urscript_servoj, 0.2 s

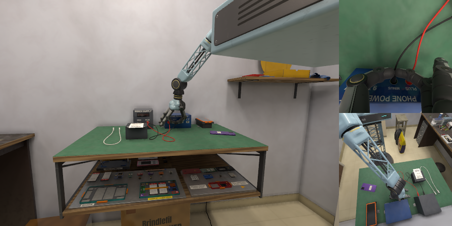R joints 21 73 32 76 -53 35 -47, 896 -27 867, 18 1 -98, 19 98 5, 0, tips 0 -14 159, 30 106 171, 0 8 161, -30 104 172. Torso joints 696. Camera -81 423 1076, 92 -38 -12, -38 -92 1
servoj([0.3699, 1.2740, 0.5628, 1.3214, -0.9279, 0.6169, -0.8288])
rq_move(255)
set_thumb([0.000, -0.014, 0.159])
set_index([0.030, 0.106, 0.171])
set_middle([0.000, 0.008, 0.161])
set_ring([-0.030, 0.104, 0.172])
set_torso([0.696])

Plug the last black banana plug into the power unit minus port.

servoj([0.3693, 1.2699, 0.5591, 1.3275, -0.9320, 0.6091, -0.8238])
rq_move(223)
set_thumb([0.000, -0.024, 0.158])
set_index([0.030, 0.124, 0.157])
set_middle([0.000, 0.021, 0.160])
set_ring([-0.030, 0.122, 0.159])
